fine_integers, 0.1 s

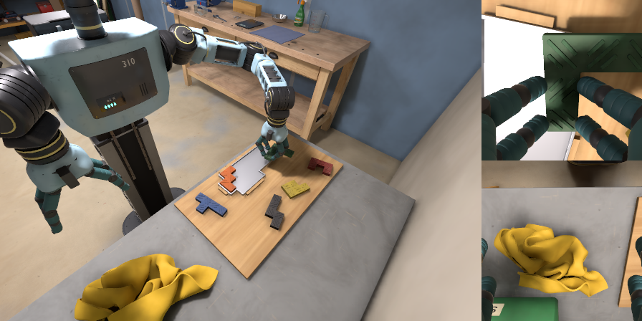R 351 -214 247, 0 0 -100, 0 100 0, 112, tips 19 -66 131, 19 66 131, -19 66 131, -19 -66 131. L 436 310 73, 0 1 -100, 98 19 0, 22, tips 19 19 130, 19 -19 130, -19 -19 131, -19 19 130. Base. Camera 734 -195 634, -45 52 -73, 73 68 3
35111,-21372,24739,3,-31393,-2,11170,1856,-6585,13116,1857,6571,13121,-1857,6570,13121,-1857,-6569,13122,43579,31038,7331,-19965,-24197,-99,2183,1865,1922,13029,1857,-1881,13034,-1857,-1851,13066,-1857,1947,13043,0,0,0

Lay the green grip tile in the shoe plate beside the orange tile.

35106,-21378,24740,3,-31387,-24,11170,1856,-6583,13117,1857,6567,13123,-1857,6567,13123,-1857,-6567,13123,42713,27390,7370,-13755,-28170,-69,714,1866,1039,12779,1857,-457,12564,-1857,-367,12516,-1857,471,12558,-11,1,1
